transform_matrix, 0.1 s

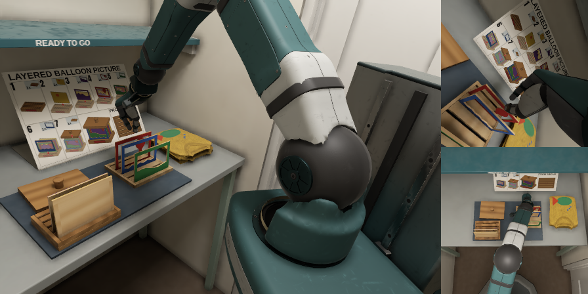R 271 -599 151, -21 -12 -97, 61 -79 -3, 4, tips 15 33 124, 16 60 126, 6 44 74. Base. Camera 305 258 534, -33 -83 -44, -94 30 15
matrix: 0.766 0.608 -0.208 0.271 0.598 -0.793 -0.117 -0.599 -0.236 -0.034 -0.971 0.151; gripper: 0.004; thumb: 0.015 0.033 0.124; index: 0.016 0.060 0.126; middle: 0.006 0.044 0.074
base: 0.000 0.000 0.000

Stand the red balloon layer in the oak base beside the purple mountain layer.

matrix: 0.807 0.565 -0.169 0.267 0.549 -0.825 -0.134 -0.605 -0.215 0.016 -0.976 0.148
